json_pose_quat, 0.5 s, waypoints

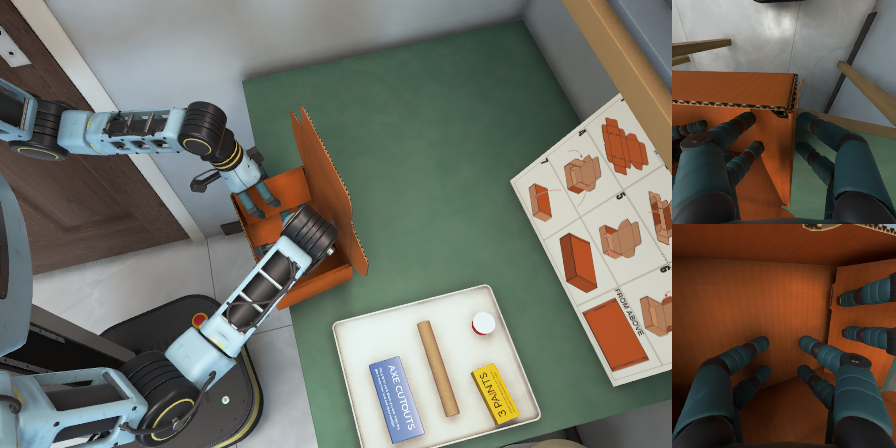R 476 -5 27, 2 42 -91, 3 91 42, 30, tips 19 -23 131, 19 23 131, -19 23 131, -19 -23 131. L 436 105 38, 24 -13 -96, 3 99 -13, 43, tips 19 22 131, 19 -37 131, -19 -30 131, -19 22 131. Base. Camera 411 -405 901, 14 41 -90, 92 -40 -4
{"right": {"position": [0.476, -0.005, 0.027], "rotation": [0.005, 0.015, 0.976, 0.217], "gripper": 0.030, "thumb": [0.019, -0.023, 0.131], "index": [0.019, 0.023, 0.131], "middle": [-0.019, 0.023, 0.131], "ring": [-0.019, -0.023, 0.131]}, "left": {"position": [0.436, 0.105, 0.038], "rotation": [0.123, 0.006, 0.990, -0.067], "gripper": 0.043, "thumb": [0.019, 0.022, 0.131], "index": [0.019, -0.037, 0.131], "middle": [-0.019, -0.030, 0.131], "ring": [-0.019, 0.022, 0.131]}, "base": [0.000, 0.000, 0.000]}

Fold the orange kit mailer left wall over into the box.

{"right": {"position": [0.478, -0.006, 0.055], "rotation": [0.004, 0.015, 0.976, 0.218], "gripper": 0.043, "thumb": [0.019, -0.036, 0.133], "ring": [-0.019, -0.033, 0.133]}, "left": {"position": [0.432, 0.114, 0.031], "rotation": [0.137, 0.004, 0.989, -0.048], "gripper": 0.033, "thumb": [0.019, 0.012, 0.131], "index": [0.019, -0.036, 0.131], "middle": [-0.019, -0.029, 0.131], "ring": [-0.019, 0.011, 0.131]}}
